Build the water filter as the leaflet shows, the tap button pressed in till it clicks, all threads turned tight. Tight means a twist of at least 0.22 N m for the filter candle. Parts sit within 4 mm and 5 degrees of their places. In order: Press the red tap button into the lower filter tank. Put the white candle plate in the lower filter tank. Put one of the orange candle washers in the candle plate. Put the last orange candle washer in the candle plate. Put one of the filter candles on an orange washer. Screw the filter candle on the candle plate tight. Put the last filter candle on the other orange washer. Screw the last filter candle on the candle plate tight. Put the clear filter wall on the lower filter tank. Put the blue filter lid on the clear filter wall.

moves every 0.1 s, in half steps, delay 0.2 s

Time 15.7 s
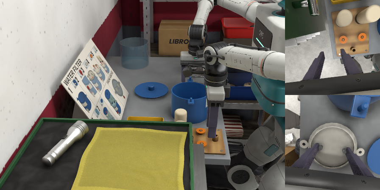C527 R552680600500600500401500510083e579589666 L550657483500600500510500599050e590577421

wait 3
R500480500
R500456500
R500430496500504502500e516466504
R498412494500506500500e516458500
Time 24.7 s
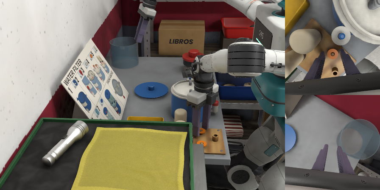C527 R488645669468594491472500596028e585584669 L547680516500600500568500573047e560580449

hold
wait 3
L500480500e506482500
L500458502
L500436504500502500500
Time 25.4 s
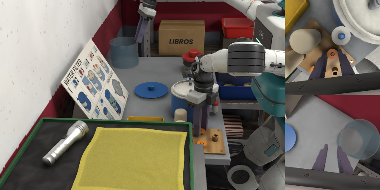C527 R488645669468594491472500596028e585583669 L547679516500600500568500573033e560579449

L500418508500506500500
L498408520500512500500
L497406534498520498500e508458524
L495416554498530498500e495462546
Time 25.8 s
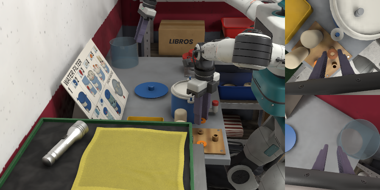C527 R488645669468594491472500596028e585583669 L547663517499600501571500571033e564572448

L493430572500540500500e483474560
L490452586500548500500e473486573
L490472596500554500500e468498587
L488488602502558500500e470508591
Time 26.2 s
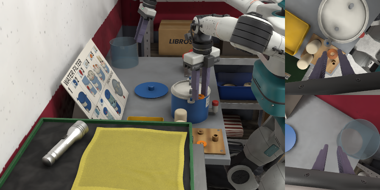C527 R488645669468594491472500596028e585583669 L545646531500600500587500550033e561565461

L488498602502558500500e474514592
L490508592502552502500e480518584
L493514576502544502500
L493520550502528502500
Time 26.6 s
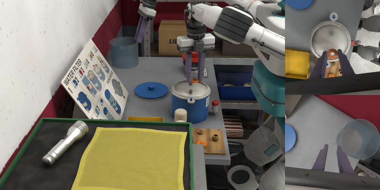C527 R488645669468594491472500596028e585583669 L543643553501600499600499509033e555568482

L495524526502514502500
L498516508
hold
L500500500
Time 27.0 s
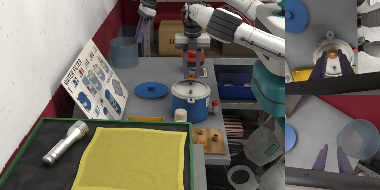C527 R488645669468594491472500596028e585584669 L542648562500600500599500490033e553572488

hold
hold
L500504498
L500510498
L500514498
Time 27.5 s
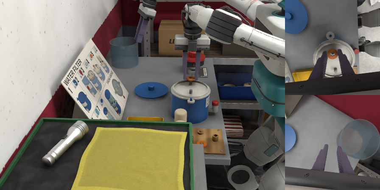C527 R488645669468594491472500596028e585584669 L542648562500600500600500490033e553572488

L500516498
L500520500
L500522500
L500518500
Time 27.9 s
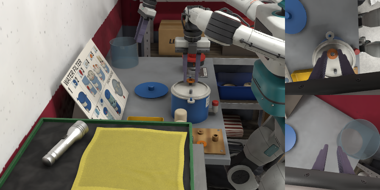C527 R488645669468594491472500596028e585584669 L542651562500600500600500490033e552574488

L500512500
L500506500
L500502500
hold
